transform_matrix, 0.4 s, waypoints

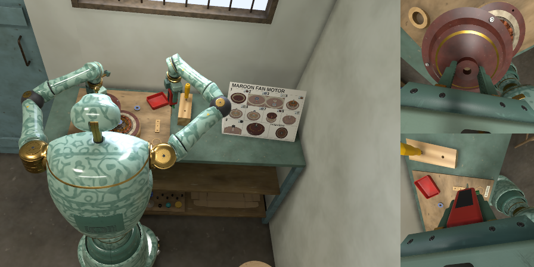R 479 -298 297, 1 0 -100, -96 -28 -1, 42. L 504 67 219, 0 0 -100, -76 -65 0, 44. Base. Camera -710 -195 1547, 60 -14 -79, -8 -99 11
right matrix: 0.282 -0.959 0.005 0.479 -0.959 -0.282 0.003 -0.298 -0.002 -0.006 -1.000 0.297; gripper: 0.042
left matrix: 0.650 -0.760 -0.001 0.504 -0.760 -0.650 -0.003 0.067 0.002 0.003 -1.000 0.219; gripper: 0.044
base: 0.000 0.000 0.000

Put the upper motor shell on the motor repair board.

right matrix: 0.282 -0.959 0.006 0.479 -0.959 -0.282 0.003 -0.298 -0.001 -0.006 -1.000 0.298; gripper: 0.032
left matrix: 0.652 -0.758 -0.001 0.532 -0.758 -0.652 0.000 0.160 -0.001 0.001 -1.000 0.191; gripper: 0.034
